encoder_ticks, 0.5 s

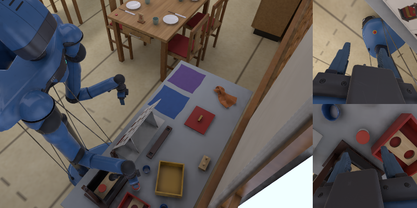R joints 13 -2 110 2 -105 -36, 423 -288 184, 6 2 -100, 40 -92 0, 66. L joints 22 -24 130 0 -106 -21, 267 290 191, 0 0 -100, 1 -100 0, 60. Torso joints 844. Base. Camera 583 -676 1531, -4 58 -82, 100 7 0
2198,2027,3297,2071,855,1635,66,2296,1775,3527,2048,839,1805,60,844,0,0,2048

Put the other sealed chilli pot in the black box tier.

2177,2027,3138,2050,983,1573,68,2296,1775,3527,2048,839,1804,60,844,0,0,2048
